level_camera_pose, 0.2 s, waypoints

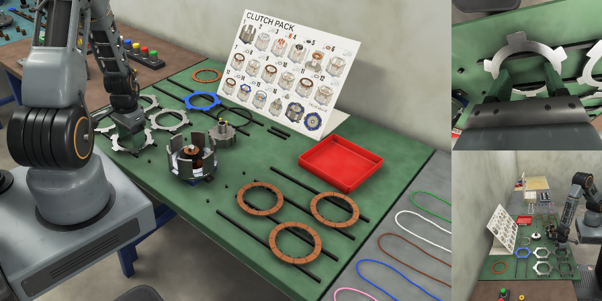R -285 683 930, 0 100 1, -75 -1 67, 60. Base. Camera 703, 0 62 78, 100 1 0
R429671482500600501425499567060 B500500500

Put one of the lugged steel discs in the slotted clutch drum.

R429671482500600500426500567071
